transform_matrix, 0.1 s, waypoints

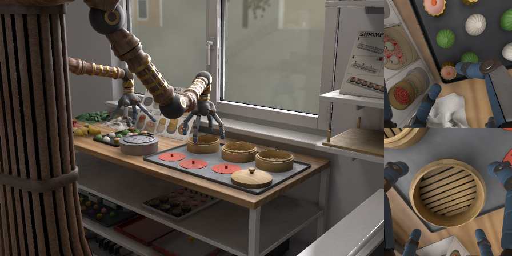R 737 -257 84, 0 0 -100, -15 99 0, 186, tips 0 -103 178, 102 0 179, 0 102 179, -102 0 179. L 809 280 62, 1 -4 -100, -95 -31 0, 46, tips 0 33 179, 146 0 157, 0 -33 178, -144 0 159. Base. Camera -1127 -1369 670, 82 52 -25, 53 -85 0
right matrix: -0.988 -0.152 0.000 0.737 -0.152 0.988 0.002 -0.257 -0.001 0.002 -1.000 0.084; gripper: 0.186; thumb: 0.000 -0.103 0.178; index: 0.102 0.000 0.179; middle: 0.000 0.102 0.179; ring: -0.102 0.000 0.179
left matrix: 0.309 -0.951 0.011 0.809 -0.950 -0.310 -0.042 0.280 0.043 0.002 -0.999 0.062; gripper: 0.046; thumb: 0.000 0.033 0.179; index: 0.146 0.000 0.157; middle: 0.000 -0.033 0.178; ring: -0.144 0.000 0.159
base: 0.000 0.000 0.000

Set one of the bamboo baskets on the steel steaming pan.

right matrix: -0.988 -0.152 0.000 0.737 -0.152 0.988 0.002 -0.258 -0.001 0.002 -1.000 0.042; index: 0.103 0.000 0.178; middle: 0.000 0.103 0.178; ring: -0.103 0.000 0.178
left matrix: 0.311 -0.950 0.014 0.809 -0.950 -0.311 -0.040 0.280 0.043 0.000 -0.999 0.062; thumb: 0.000 0.032 0.178; index: 0.147 0.000 0.157; ring: -0.146 0.000 0.157
